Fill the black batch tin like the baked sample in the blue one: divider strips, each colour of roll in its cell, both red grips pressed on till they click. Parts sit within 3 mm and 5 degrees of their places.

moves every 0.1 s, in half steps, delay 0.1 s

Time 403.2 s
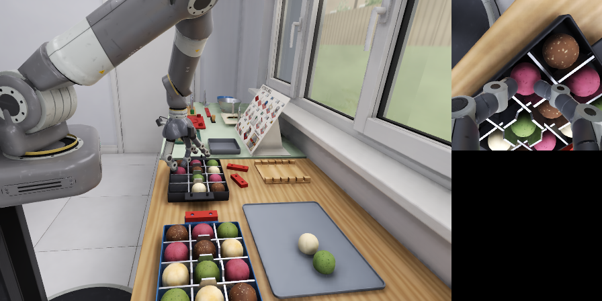C522 R464601464501600502559498580019t500476676i530616664m500519678r470620661e482474385

Rt500497500m500503500
Rt500495500m500504500
Rt500495500m500505500
Rt500495500i500504497m500507500r500502498
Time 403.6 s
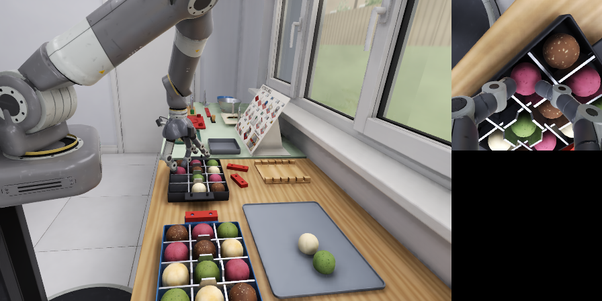C522 R464601464501600501559498580024t500474676i530617664m500521678r470620662e482474385

Ri500506495r500504497
Ri500506495r500504496
Ri500505496r500505496
hold
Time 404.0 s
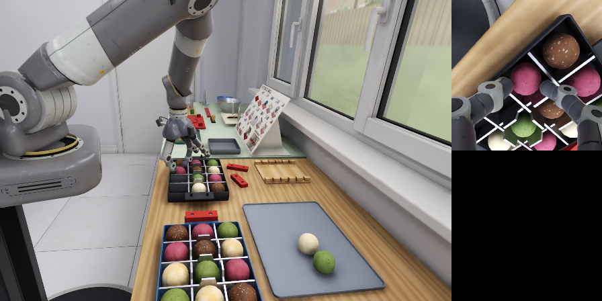C522 R464601464501600501559498580035t500469676i530622660m500528678r470621660e483474385

hold
R503474497i500502498m500501501
R512450489t500496500m500505501
R538456463t500491500m500509500e480478440
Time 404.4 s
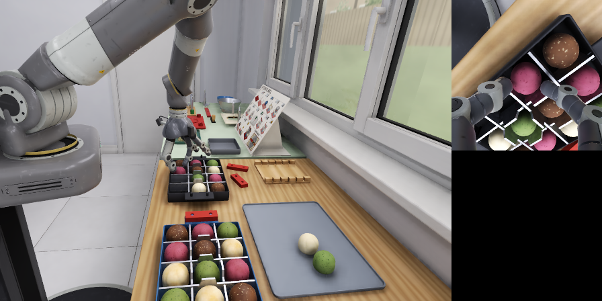C522 R464599464501600502559498580036t500469676i530623659m500528678r470624657e481472384

R565478440i500503497m500508500e483490422
R579494427e483498420
R580498425e484500427
R580500425e482502432
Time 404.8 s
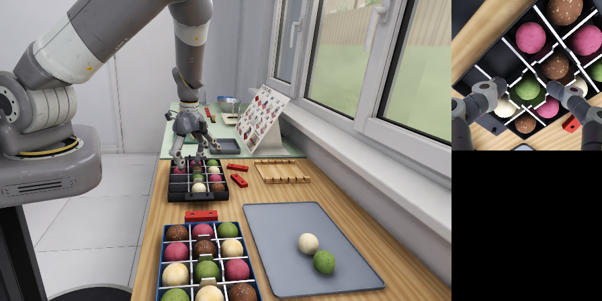C522 R479593451500600502559498580053t500461676i530622659m500537678r470625657e476469365

R582500426e482504439
R582500426e483506445
R580500425e483508451
R580502425e486510454
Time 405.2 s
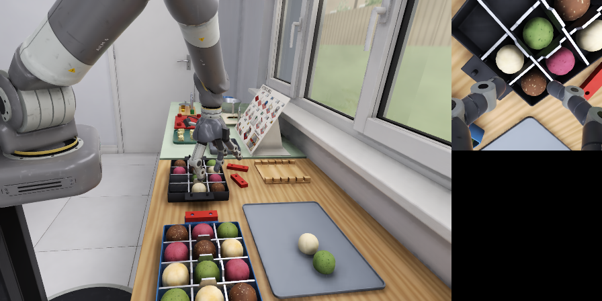C522 R494592437500600502559498581054t500460676i530622659m500537678r470625657e473470354

R580500425e487510459
R580500425e489512466
R580500425e492514469
R580500425e496516472
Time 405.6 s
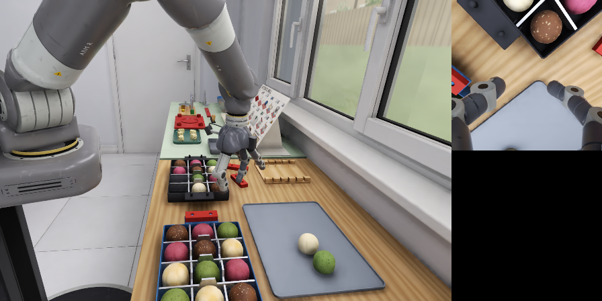C522 R512593420500600502559498581054t500460676i530622659m500537678r470625657e470473344

R580500425e500518477
R580500425496500499500e504520480
R582500426e505522483
R582500426e506524485
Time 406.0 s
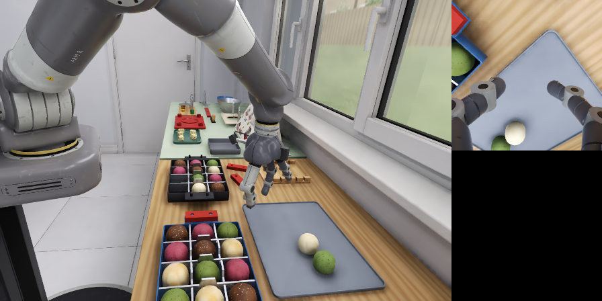C522 R530592403500600501559499581054t500460676i530622659m500537678r470625657e470477338

R580500425e510524488
R579500427e513526491
R576504430e516528494
R557514446e517528499
